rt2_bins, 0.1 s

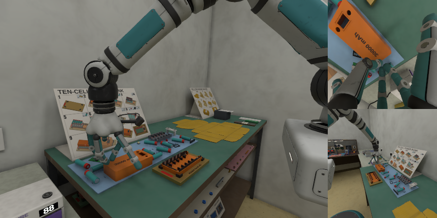R 609 228 70, 3 -7 -100, 26 96 -6, 5, tips 0 -12 147, 112 -37 129, 6 7 148, -7 8 148, -112 -37 130. Base. Camera 221 526 305, 53 -83 -16, -84 -54 3

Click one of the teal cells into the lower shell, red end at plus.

0 128 128 128 128 128 128 254 128 129 128 128 128 128 128 128 128 128 128 128 128 128 128 128 128 128
